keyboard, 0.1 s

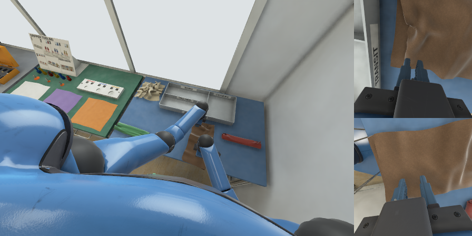R 144 847 245, 2 100 5, 30 -5 95, 30. L 146 845 453, 3 100 5, -28 5 -96, 14. Base. Camera 896, 0 86 51, 100 0 0

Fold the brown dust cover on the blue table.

R> d10 r3 w4 z17 L> a4 r2 s8 z21
